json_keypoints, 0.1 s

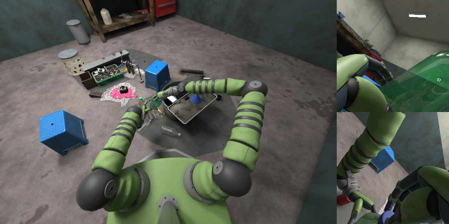R 648 18 490, 44 26 -86, -16 96 22, 25, tips 16 19 148, 23 59 144, 6 60 144. L 735 78 309, 47 -88 -7, -77 -37 -52, 84, tips 15 9 145, 23 -90 144, 6 -90 144. Camera 44 -6 1189, 56 -4 -83, -8 -100 0
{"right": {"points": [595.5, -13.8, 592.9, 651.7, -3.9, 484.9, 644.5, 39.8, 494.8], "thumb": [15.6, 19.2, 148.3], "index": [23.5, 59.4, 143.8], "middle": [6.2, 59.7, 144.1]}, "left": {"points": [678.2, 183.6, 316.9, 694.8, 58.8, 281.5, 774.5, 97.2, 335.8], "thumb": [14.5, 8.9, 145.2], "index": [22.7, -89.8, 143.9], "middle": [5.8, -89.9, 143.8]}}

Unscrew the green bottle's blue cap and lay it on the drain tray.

{"right": {"points": [600.4, -16.1, 595.0, 661.6, 3.9, 492.6, 643.4, 28.7, 491.2], "thumb": [17.6, 52.1, 145.3], "index": [20.0, 37.3, 134.6], "middle": [5.8, 46.7, 138.6]}, "left": {"points": [678.1, 183.1, 317.7, 700.2, 61.1, 286.2, 768.7, 94.0, 332.7], "thumb": [16.6, -4.3, 148.2], "index": [22.2, -79.3, 142.7], "middle": [6.0, -82.0, 142.7]}}
